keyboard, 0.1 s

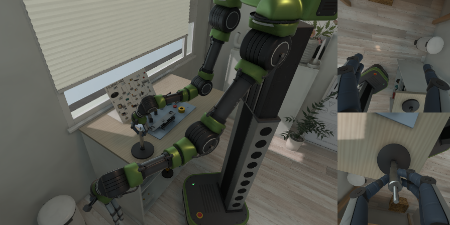R -163 846 907, 1 100 0, 97 -1 -24, 14, tips 0 -16 143, 12 15 145, -12 16 145. L -243 783 405, -9 100 -4, -84 -6 54, 126, tips 0 75 145, 12 -74 147, -12 -74 147. Base. Camera 1803, 1 60 80, 100 -1 0

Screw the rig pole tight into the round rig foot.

R> e11 x14 thumb 0 -1 1 middle 0 1 0
